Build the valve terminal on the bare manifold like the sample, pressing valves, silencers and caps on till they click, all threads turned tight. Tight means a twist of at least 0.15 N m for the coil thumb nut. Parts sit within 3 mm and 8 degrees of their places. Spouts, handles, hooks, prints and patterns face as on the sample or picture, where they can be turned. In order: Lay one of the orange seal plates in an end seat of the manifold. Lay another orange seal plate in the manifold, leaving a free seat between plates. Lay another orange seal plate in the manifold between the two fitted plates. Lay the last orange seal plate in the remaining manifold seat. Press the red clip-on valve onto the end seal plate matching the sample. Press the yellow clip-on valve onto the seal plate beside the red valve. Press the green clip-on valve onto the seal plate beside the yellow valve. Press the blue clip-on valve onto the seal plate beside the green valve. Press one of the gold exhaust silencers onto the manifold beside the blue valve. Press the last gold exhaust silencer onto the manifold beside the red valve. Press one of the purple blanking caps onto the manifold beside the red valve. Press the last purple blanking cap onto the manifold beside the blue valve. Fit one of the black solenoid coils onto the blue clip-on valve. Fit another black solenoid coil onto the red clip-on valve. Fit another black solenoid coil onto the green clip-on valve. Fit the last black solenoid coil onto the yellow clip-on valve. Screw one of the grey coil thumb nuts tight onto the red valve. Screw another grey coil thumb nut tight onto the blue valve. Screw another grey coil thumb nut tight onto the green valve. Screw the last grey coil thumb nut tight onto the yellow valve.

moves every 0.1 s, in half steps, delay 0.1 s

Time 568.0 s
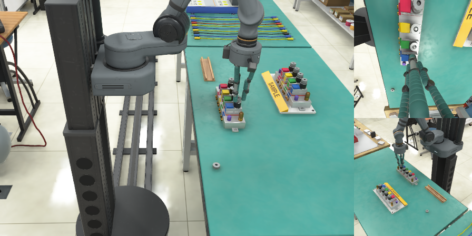C536 R556665511499600499567501575022e525542520

R500500500500500500495
R500500500500522500500
R500500500500564500500
R500500500500598500500
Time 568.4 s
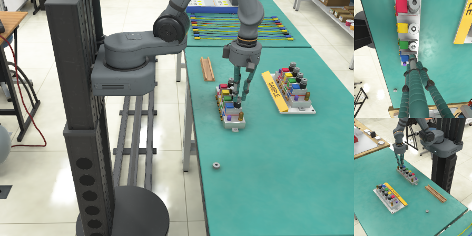C536 R556665511499600499576501565021e525542520

R500500500499608498500
R500500500499610498500
R500500500499610498500
R498500501499610498500
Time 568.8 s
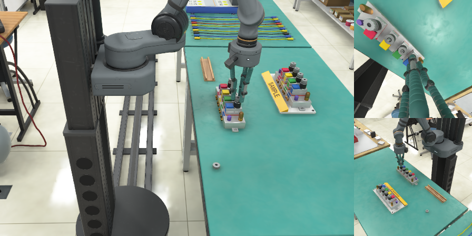C536 R556665511499600500600501491021e524543521

R498500501499612498500
R499500502500610500500
R499500502500610500500
R499500502499610498500
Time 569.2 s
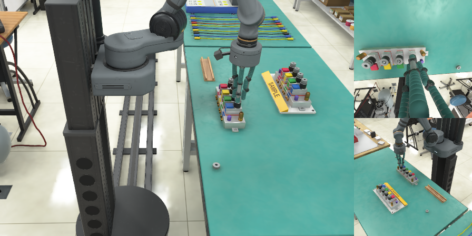C536 R556665511499600499560500420021e524543523

R499500502499610498500
R499500502499610498500e492508515
R499500502499610498500
R499500502499610498500
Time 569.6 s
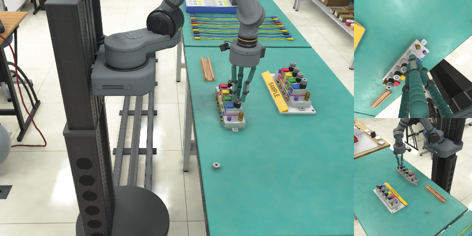C536 R556665511500600499482499402021e523545525

R499500502500612500500
R501500502500610500500
R501500502498610499500
R501500502498610499500
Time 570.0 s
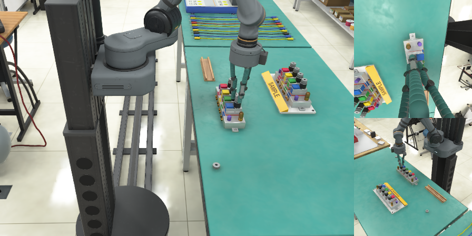C536 R556665511499600499416499447021e522546527

R501500502499610498500
R501500502499610498500
R501500502499612498500
R501500502498610499500
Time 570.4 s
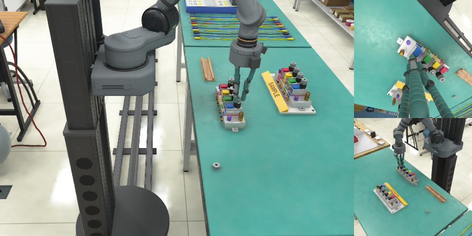C536 R556665511499600500404499526021e521547528

R501500502498610501500
R500500500500610500500
R500500500499612498500
R500500500498612499500
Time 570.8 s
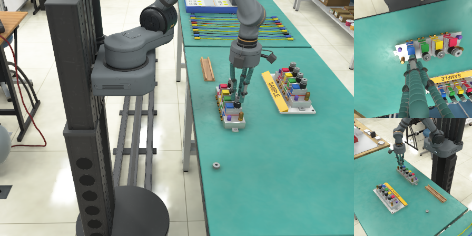C536 R556665511499600500454499589021e521548528

R500500500498610501500
R500500500498590501500
R500500500500548500500
hold
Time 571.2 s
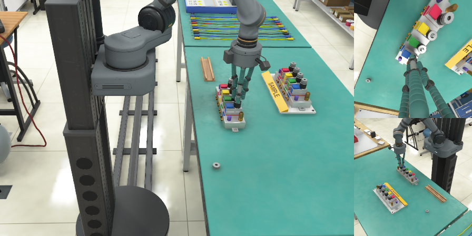C536 R556665511499600500523500597021e520548529

hold
R500500500498500501510
R500500500498500501509
hold
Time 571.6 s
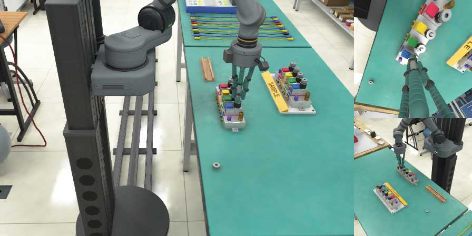C536 R556665511499600500525500597022e520548529

hold
R500500500500494500500
R500500500500454500500
R500500500500408500500
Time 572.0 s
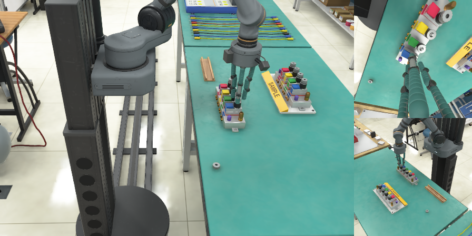C536 R556665511499600500519501598030e520548529

R500500500500386500500
R499500498502382499500
R500500500502382499500e498500499
R500500500500382500500
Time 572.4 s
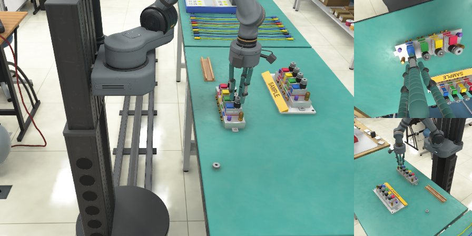C536 R556665511500600500440500580030e521547528

R500500500500380500500
R502500499500380500500
R502502499502380499500
R500500500502382499500
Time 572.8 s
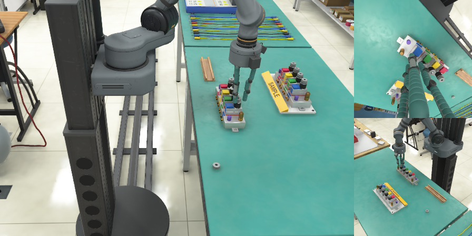C536 R556665511500600500400500504030e521547528

R498500501500380500500
R500500500500380500500
R500500500501382502500
R499500498500382500500
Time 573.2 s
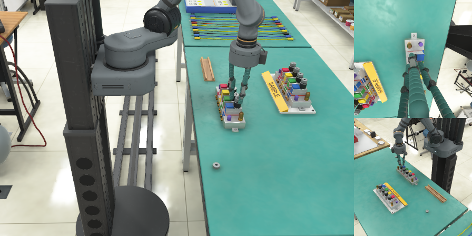C536 R556665511500600500434500425030e522546526

R500500500502380499500
R500500500502380499500
R500500500501382502500
R500500500500382500500
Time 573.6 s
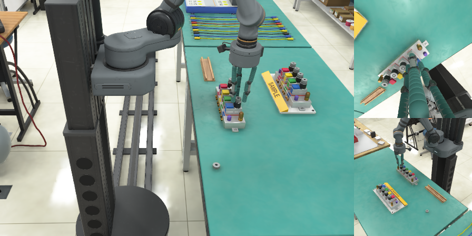C536 R556665511499600501517501402030e523545525

R500500500500380500500
R500500500500380500500
R500500500501380502500e503498497
R500500500502380501500
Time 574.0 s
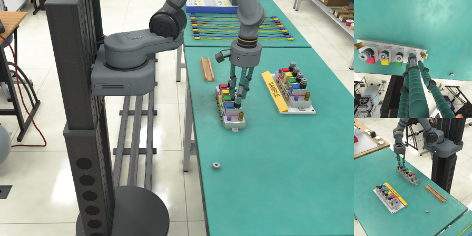C536 R556665511499600500588501452030e524544523

R500500500502382499500
R499500498500382500500
R499500498500382500500
R500500500502386499500
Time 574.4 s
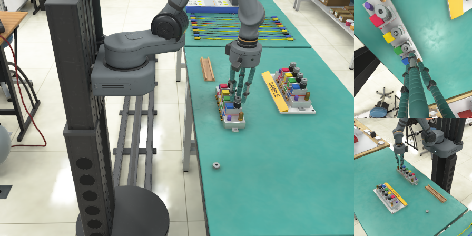C536 R556665511498600500593502538030e525543521

R500500500502426499500
R500500500500472500500
hold
hold
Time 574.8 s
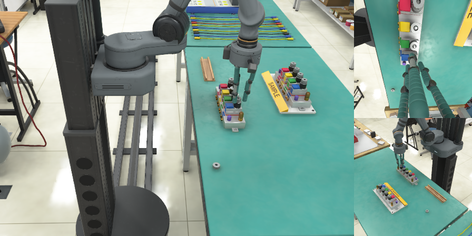C536 R556665511499600500567501574030e525542520

R500500500500502500487
hold
R500500500500500500500
hold
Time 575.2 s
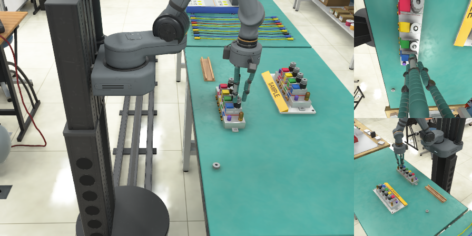C536 R556665511499600500568501574022e525542520

hold
hold
R500500500500504500495
R500500500500538500500
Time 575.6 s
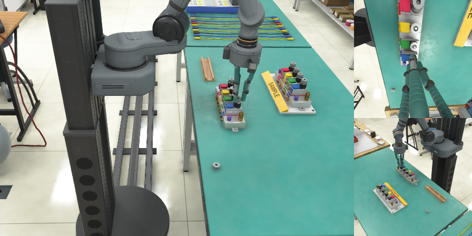C536 R556665511499600500568501574021e525542520

R500500500500580500500
R500500500500600500500
R500500500500602500500
R500500500498602501500
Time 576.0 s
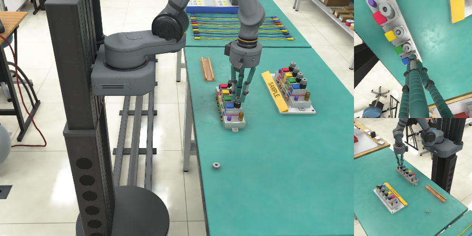C536 R556665511499600500597501525021e525543521

R500500500498604499500e494506516
R500500500498604499500
R500500500498604501500
R500500500498604501500
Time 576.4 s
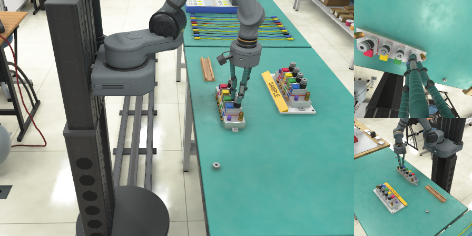C536 R556665511499600500586501450021e524544523

R500500500498602499500
R500500500498604501500
R500500500498604501500
R500500500498604501500
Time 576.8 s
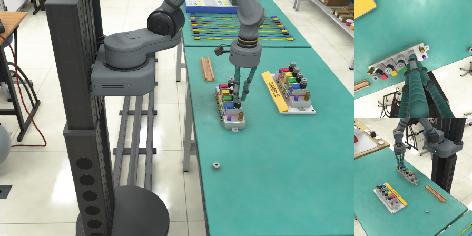C536 R556665511499600500526501403021e524545524

R500498500498602501500
R500498500498604501500
R500498500498604501500
R498498501498604501500
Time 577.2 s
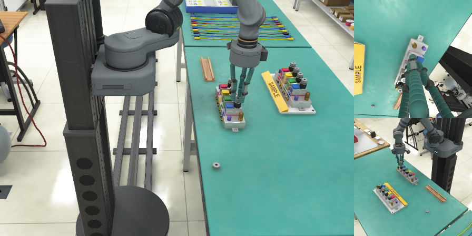C536 R556665511499600500452499413020e523545526

R498498501500604500500
R498498501498602501500
R498498501498604501500
R498498501498604501500
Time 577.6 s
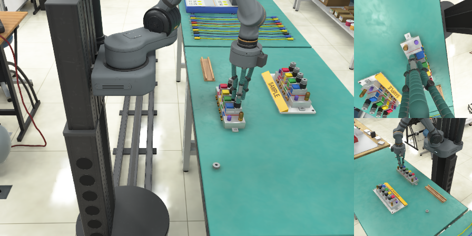C536 R556666511499600500404499471021e522546527

R498498501498604501500
R498498501498604501500
R499498502498604501500
R499498502498602501500
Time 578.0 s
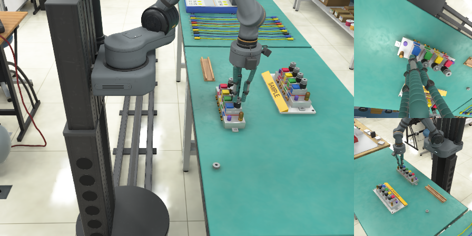C536 R556666511499600500412499547021e521547528

R501498502498604501500
R501498502500604500500
R501498502498604501500e496506507
R501498502498604501500
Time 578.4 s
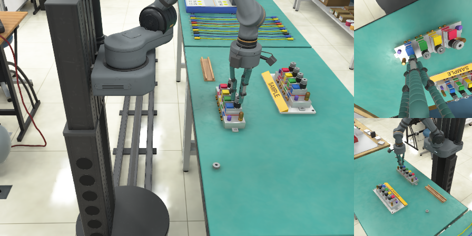C536 R556666511499600500470500595021e521548528

R501498502498598501500
R501498502500564500500
R501498502500526500500
hold
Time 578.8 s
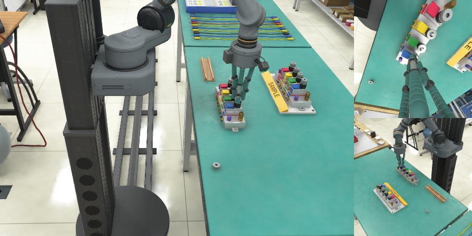C536 R556666511499600500526501597021e520549529

hold
R501498502500500500510
hold
hold
hold
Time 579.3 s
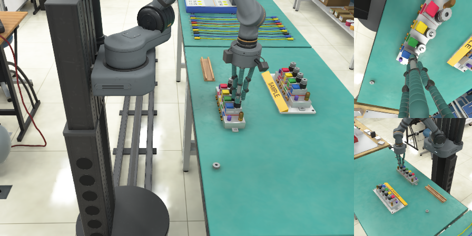C536 R556666511499600500527501596025e520549529

hold
hold
R498482494500496500500
R493466485500486500500
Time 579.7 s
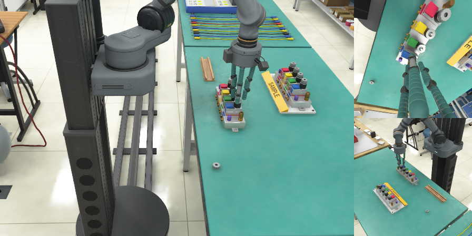C536 R556665511499600500526501596031e520549529

R486470460500462500500
R477486438501440502500
R473502423501426502500
R471512417501418502500
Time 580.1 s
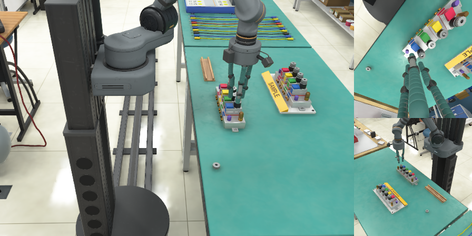C536 R552660501499600500494500600031e517546526

R468518416501416502500e503510447
R468520416500414500500
R466520416500414500500
R468522416500416500500
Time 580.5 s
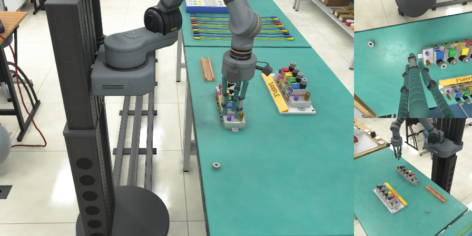C536 R546664483499600500436499577031e517547514

R470524415500416500500
R470524415500414500500
R469526417498416501500
R469530419498420501500
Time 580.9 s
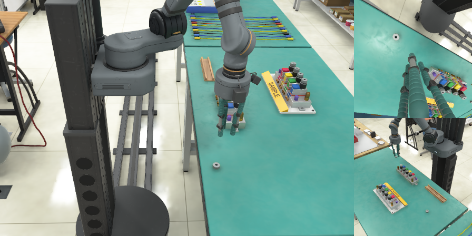C536 R539669465499600500403499524031e518550499

R472530429498428501500
R477532438500436500500
R482536453500452500500
R488538466498466501500
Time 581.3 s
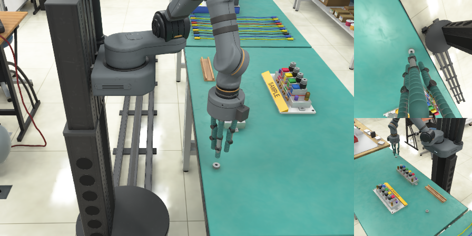C536 R533676450499600500403499474031e518555485

R495534483498482501500
R499526496
R500514500
hold
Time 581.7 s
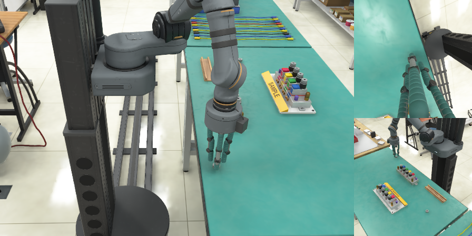C536 R532683447499600500407499463031e519560478

hold
R500506500501500498500
R500512500
R500514500
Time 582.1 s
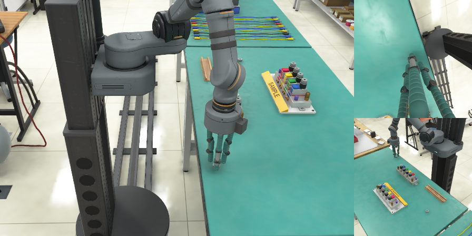C536 R532684447500600500407500463031e519560477

R501512502
hold
hold
hold
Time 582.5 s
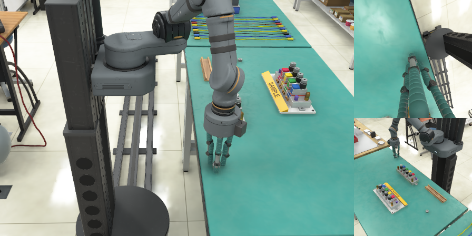C536 R532686447500600500407500463031e520562476

R500500500500500500486
hold
hold
hold
hold
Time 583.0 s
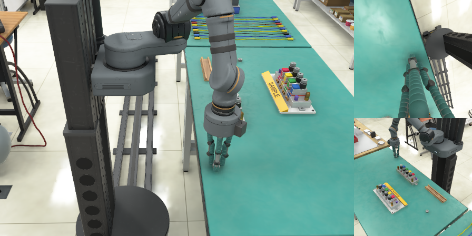C536 R532686447500600500407500463022e519562476

hold
R500500500500500500495
hold
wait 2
R502488508500488500500
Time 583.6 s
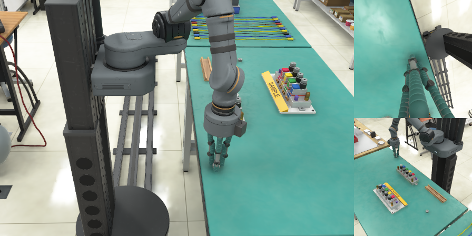C536 R532686447500600500407500463021e519562476

R505474517500474500500
R510468534500454500500
R514468548500438500500
R519468557501426502500
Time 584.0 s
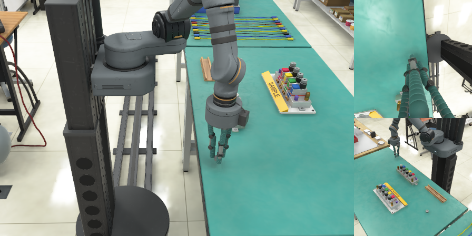C536 R534680452501600500419500441021e519558481

R520468561501418502500
R519468563501414502500
R519468563502414499500
R519470563502416501500e496478557
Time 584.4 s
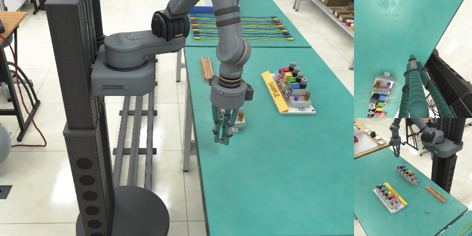C536 R538673465500600499469499405021e520551492

R519470563501414502500
R519470563500414500500
R519470563500414500500
R520470561502414501500
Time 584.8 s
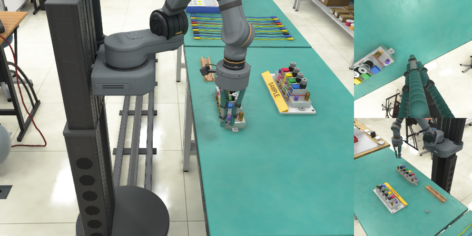C536 R542667479500600499532499405021e518546505

R520472561502414501500
R521472563500414500500
R519474563500414500500
R519474563500416500500
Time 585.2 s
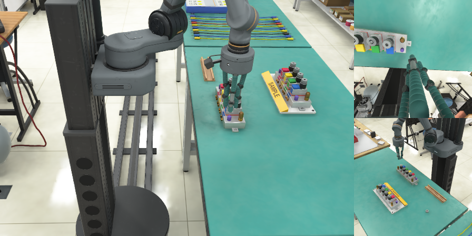C536 R547660493500600499583500444021e516542516

R519474563502416499500
R519476563502414501500
R519480563502414499500
R521482563502416499500
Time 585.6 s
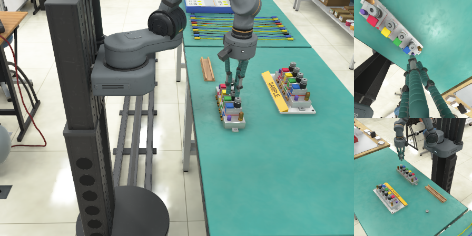C536 R551655506500600500600500505021e513540525

R518488559500418500500
R518498553500426500500
R516510545502438499500e510506520
R512526532502456499500
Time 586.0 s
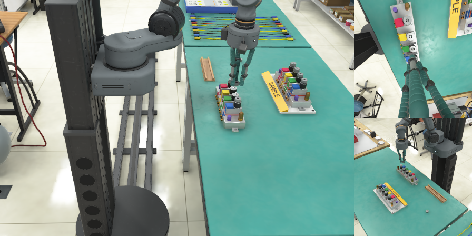C536 R555653519500600500580501560021e512539530

R506540519500474500500
R503540510499488498500
R501530504501496498500
R498514501
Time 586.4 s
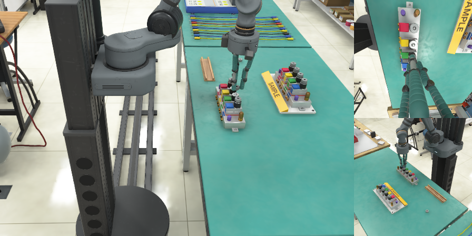C536 R556661522500600500568500573021e518542532

R499504498500500500500
hold
hold
R500502500
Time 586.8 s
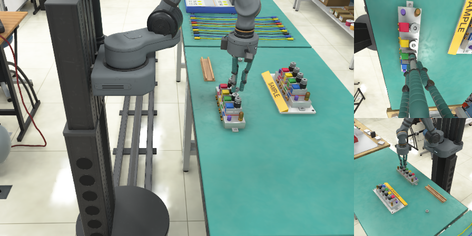C536 R556662522500600500568500573021e519542531

R500504500
R500506500
R502508499
R502510499
